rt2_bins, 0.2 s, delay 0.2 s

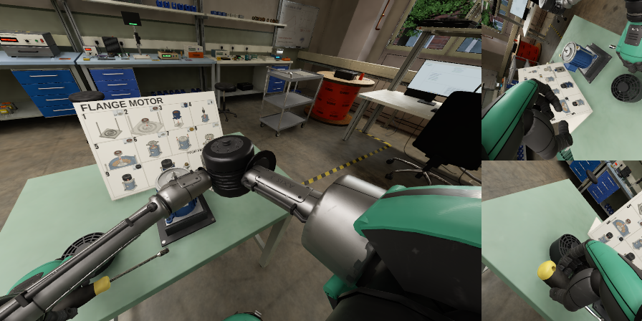R 354 161 70, 2 -7 -100, 99 16 1, 25, tips 15 25 125, 21 65 125, 4 64 125, -12 61 121, -27 61 109. L 520 232 306, 38 -4 -93, 10 100 -1, 7, tips 17 -31 107, 18 -63 108, 7 -43 74, -10 -40 66, -22 -39 60. Base. Head -33 32. Camera 137 -48 492, 62 -47 -63, -55 -83 8

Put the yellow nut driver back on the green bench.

0 128 128 116 128 128 128 229 128 128 128 128 128 128 128 128 128 128 128 128 128 128 128 128 128 128 128 128 128 237 128 128 128 128 128 128 128 128 128 128 128 128 128 128 128 128 128 128 128 128
